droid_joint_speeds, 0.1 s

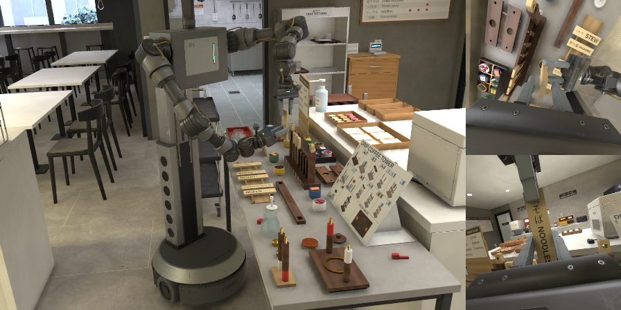R joints 40 -1 -111 52 59 18 -114, 515 162 260, 45 83 33, 88 -47 0, 35. L joints 103 21 -114 102 -69 8 -38, 518 167 338, -1 1 -100, -47 -88 -1, 34. Torso joints 929. Base. Camera 1722 -1397 855, -66 66 -35, 71 70 -3

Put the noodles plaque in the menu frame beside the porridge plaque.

[-0.01, -0.01, 0.02, -0.04, -0.01, 0.02, 0.03, 1.00, -0.01, -0.01, -0.01, -0.04, 0.00, 0.01, -0.03, 0.69, 0.000, 0.000, 0.000, 0.00]
